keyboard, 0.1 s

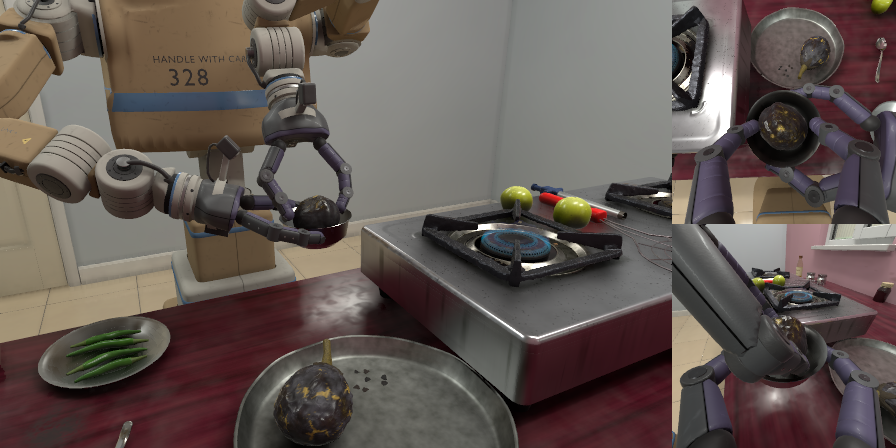R -35 211 580, 96 26 8, 9 0 -100, 79, tips 0 -50 146, 0 46 147. L -30 189 585, 23 82 -52, -91 -1 -41, 58, tips 0 38 146, 0 -36 146. Camera 344, 0 34 94, 100 1 0

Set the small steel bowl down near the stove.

R> x16 L> r5 z27
